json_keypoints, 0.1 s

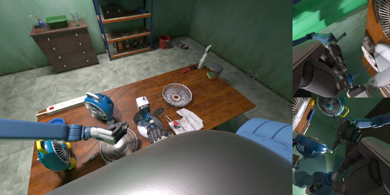R 427 -218 232, 100 -7 1, 6 96 26, 12, tips 22 44 176, 22 89 178, 10 64 89, -14 61 80, -31 59 73. L 496 -60 232, 38 -91 -19, 93 37 9, 0, tips 21 -55 176, 24 -73 178, 9 -62 97, -14 -58 86, -30 -57 78. Camera 125 -32 915, 58 -27 -77, -42 -91 0
{"right": {"points": [307.3, -209.5, 230.7, 426.0, -232.8, 227.5, 428.0, -202.5, 235.7], "thumb": [21.8, 43.6, 176.5], "index": [21.5, 89.2, 178.3], "middle": [9.5, 63.6, 89.2], "ring": [-14.2, 60.9, 79.9], "little": [-31.2, 58.9, 72.8]}, "left": {"points": [451.0, 48.5, 254.4, 505.5, -56.6, 232.4, 486.9, -64.0, 230.7], "thumb": [21.1, -55.3, 175.9], "index": [23.8, -73.4, 178.0], "middle": [8.8, -62.3, 96.7], "ring": [-14.5, -58.2, 86.2], "little": [-30.4, -57.1, 78.0]}}

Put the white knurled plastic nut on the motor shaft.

{"right": {"points": [313.3, -210.6, 230.3, 432.5, -227.1, 227.7, 433.6, -207.9, 233.0], "thumb": [22.0, 51.8, 174.5], "index": [22.5, 79.8, 176.0], "middle": [9.4, 63.7, 89.9], "ring": [-14.5, 60.7, 79.5], "little": [-30.6, 58.9, 72.9]}, "left": {"points": [450.8, 47.7, 254.4, 505.2, -57.4, 232.4, 486.7, -64.7, 230.7], "thumb": [21.2, -58.1, 175.2], "index": [24.2, -70.6, 177.4], "middle": [8.8, -61.8, 97.0], "ring": [-14.7, -58.5, 85.8], "little": [-29.9, -56.5, 77.8]}}
